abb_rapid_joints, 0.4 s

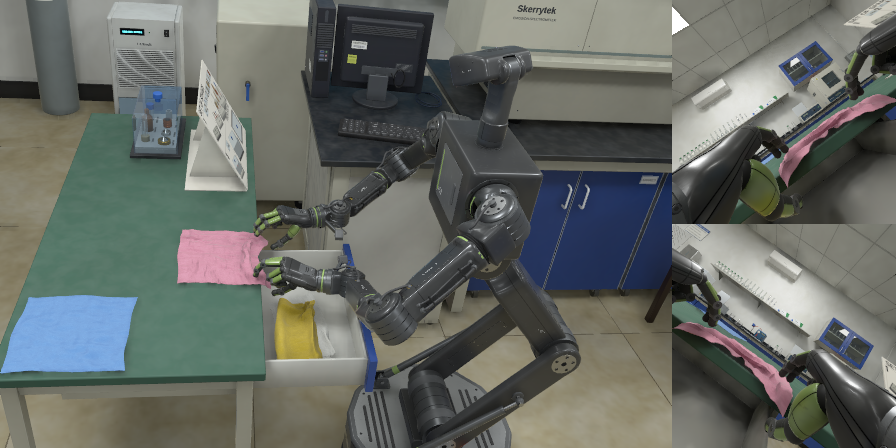R joints 12 47 -47 107 -57 -33 102, 524 -191 807, 74 16 -65, 64 13 76, 60, tips 15 9 124, 24 84 126, 7 84 125, -10 40 66, -22 39 59. L joints 55 24 -105 97 -43 -73 112, 528 -1 802, 75 -18 -64, -62 13 -77, 60, tips 15 -9 124, 24 -84 125, 6 -84 125, -10 -41 66, -22 -39 60. Torso joints 383. Base. Camera 614 1409 1918, -15 -82 -55, -99 11 9
T_ROB_R: MoveAbsJ [12.2,46.7,-46.9,106.7,-57.4,-32.8,101.8], vmax, fine, tool0;
T_ROB_R: g_MoveTo 59.5;
T_ROB_R: Set_thumb [14.8,9.4,124.3];
T_ROB_R: Set_index [24.2,83.8,125.7];
T_ROB_R: Set_middle [6.8,84.1,125.5];
T_ROB_R: Set_ring [-9.9,40.1,66.2];
T_ROB_R: Set_little [-21.5,39.2,59.4];
T_ROB_L: MoveAbsJ [54.6,23.6,-104.6,96.9,-42.6,-72.6,112.2], vmax, fine, tool0;
T_ROB_L: g_MoveTo 59.8;
T_ROB_L: Set_thumb [14.7,-9.4,124.1];
T_ROB_L: Set_index [23.7,-84.0,125.0];
T_ROB_L: Set_middle [6.5,-84.3,124.9];
T_ROB_L: Set_ring [-9.7,-40.7,65.8];
T_ROB_L: Set_little [-21.6,-39.3,59.9];
Set_torso [383.1];
Set_base [0.0,0.0,0.0];

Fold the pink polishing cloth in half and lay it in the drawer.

T_ROB_R: MoveAbsJ [13.9,45.8,-47.3,104.8,-56.9,-31.9,101.8], vmax, fine, tool0;
T_ROB_R: g_MoveTo 59.8;
T_ROB_R: Set_thumb [14.9,9.2,124.2];
T_ROB_R: Set_index [24.1,83.7,125.7];
T_ROB_R: Set_middle [6.8,83.7,125.5];
T_ROB_R: Set_ring [-9.9,40.1,66.4];
T_ROB_R: Set_little [-21.3,39.2,59.4];
T_ROB_L: MoveAbsJ [54.9,23.1,-104.0,94.9,-42.3,-71.0,112.8], vmax, fine, tool0;
T_ROB_L: g_MoveTo 60.0;
T_ROB_L: Set_thumb [14.8,-9.1,124.1];
T_ROB_L: Set_index [23.7,-84.2,125.0];
T_ROB_L: Set_middle [6.4,-83.9,125.0];
T_ROB_L: Set_ring [-9.7,-40.8,65.2];
T_ROB_L: Set_little [-21.4,-39.3,60.0];
Set_base [0.1,-0.1,0.0];
